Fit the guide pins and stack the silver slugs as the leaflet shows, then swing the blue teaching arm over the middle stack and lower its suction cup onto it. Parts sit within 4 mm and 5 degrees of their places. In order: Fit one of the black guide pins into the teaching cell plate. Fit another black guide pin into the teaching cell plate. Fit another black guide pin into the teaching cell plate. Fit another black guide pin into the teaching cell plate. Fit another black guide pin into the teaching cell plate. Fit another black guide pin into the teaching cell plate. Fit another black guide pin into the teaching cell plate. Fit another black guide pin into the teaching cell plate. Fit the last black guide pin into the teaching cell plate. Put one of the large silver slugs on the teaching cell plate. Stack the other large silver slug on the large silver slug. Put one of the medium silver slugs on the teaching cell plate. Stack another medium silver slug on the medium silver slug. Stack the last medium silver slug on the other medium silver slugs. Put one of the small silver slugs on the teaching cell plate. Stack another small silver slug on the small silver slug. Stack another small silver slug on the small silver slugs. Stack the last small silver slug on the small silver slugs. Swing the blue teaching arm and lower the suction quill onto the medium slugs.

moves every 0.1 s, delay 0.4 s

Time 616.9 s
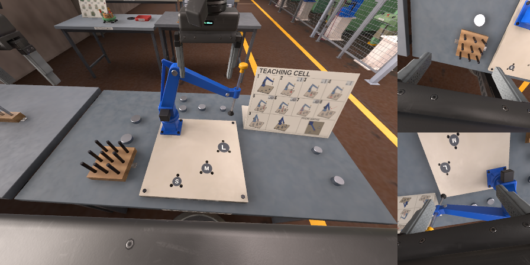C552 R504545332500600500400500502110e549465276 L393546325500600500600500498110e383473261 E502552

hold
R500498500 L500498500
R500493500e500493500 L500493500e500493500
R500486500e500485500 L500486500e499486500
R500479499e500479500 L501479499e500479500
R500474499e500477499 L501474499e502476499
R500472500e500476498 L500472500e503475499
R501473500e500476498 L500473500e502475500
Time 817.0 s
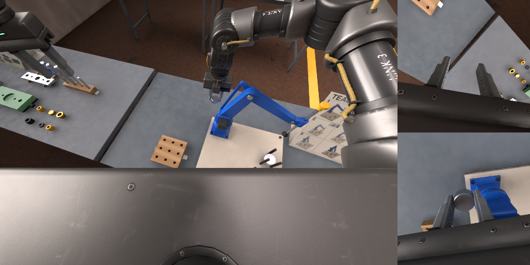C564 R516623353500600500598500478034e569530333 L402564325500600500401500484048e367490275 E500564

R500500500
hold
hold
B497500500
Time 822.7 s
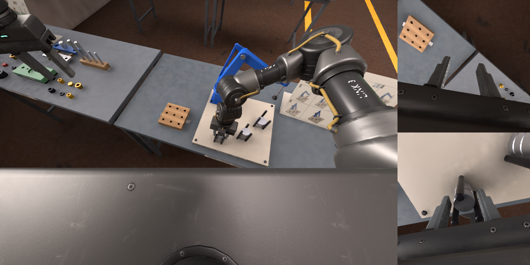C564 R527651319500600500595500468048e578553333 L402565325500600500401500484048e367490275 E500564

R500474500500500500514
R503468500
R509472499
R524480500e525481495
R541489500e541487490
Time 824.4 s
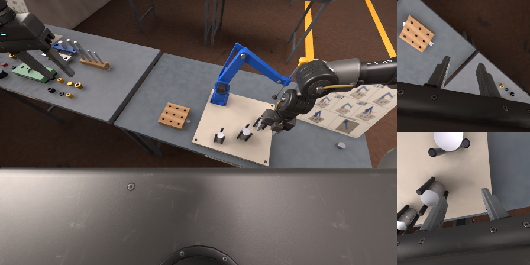C564 R581638319500600500595500468062e630540308 L402565325500600500401500484048e367490275 E500564

R561507497
R560508497
R560508497
R560508496
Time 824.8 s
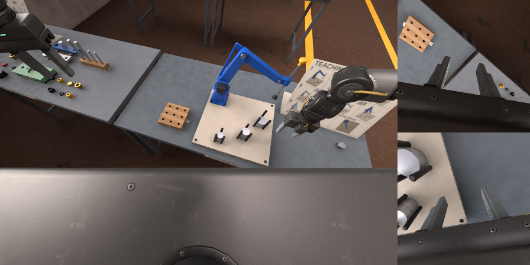C564 R605640318500600500595500468062e647542288 L402565325500600500401500484048e367490275 E500564

R560508496
R559508496
R560509497
R560510497
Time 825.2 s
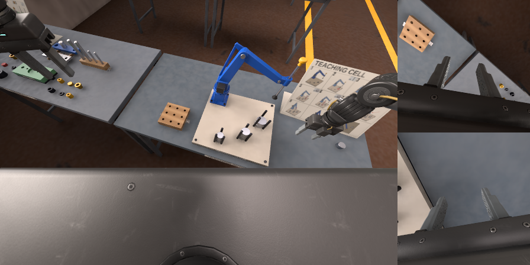C564 R630644316500600500595500468062e654545271 L402565325500600500401500484048e366490275 E500564

R560510496
R559510496
R558510496
R555511496
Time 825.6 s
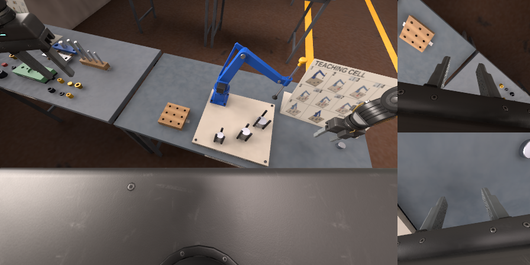C564 R655647315500600500595500468062e657547263 L402565325500600500401500484048e367490275 E500564

R545509497
R532506499
R517503500
hold
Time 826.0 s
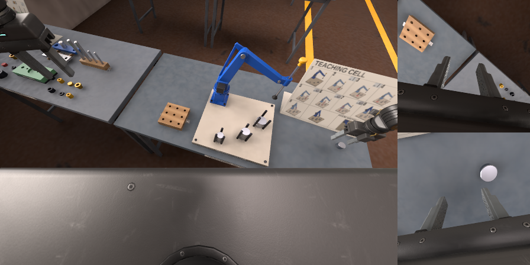C564 R678652313500600500595500468062e656549265 L402565325500600500401500484048e367490275 E500564

hold
R499500500
hold
R500505501
